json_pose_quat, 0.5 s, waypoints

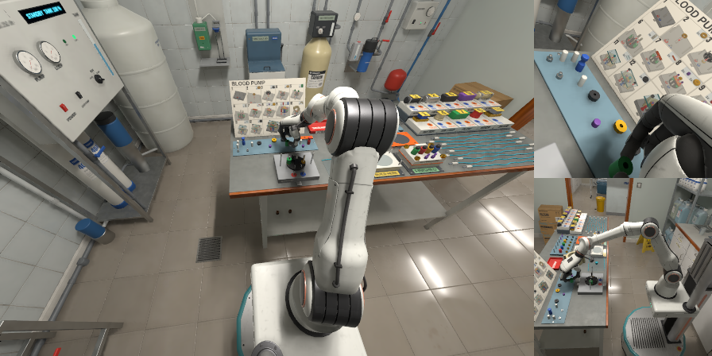R 749 -47 55, 1 -1 -100, 88 48 1, 6, tips 24 46 154, 25 85 156, 9 63 90, -14 59 80, -31 59 73. Base. Camera 19 148 671, 63 -7 -77, -11 -99 0
{"arm": {"position": [0.749, -0.047, 0.055], "rotation": [0.007, 0.508, 0.861, -0.001], "gripper": 0.006, "thumb": [0.024, 0.046, 0.154], "index": [0.025, 0.085, 0.156], "middle": [0.009, 0.063, 0.090], "ring": [-0.014, 0.059, 0.080], "little": [-0.031, 0.059, 0.073]}, "base": [0.000, 0.000, 0.000]}

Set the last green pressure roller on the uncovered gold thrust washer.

{"arm": {"position": [0.644, -0.090, 0.106], "rotation": [0.002, 0.426, 0.905, 0.001], "gripper": 0.000, "thumb": [0.025, 0.059, 0.148], "index": [0.027, 0.072, 0.150], "middle": [0.009, 0.064, 0.089], "ring": [-0.014, 0.060, 0.079], "little": [-0.031, 0.060, 0.072]}}
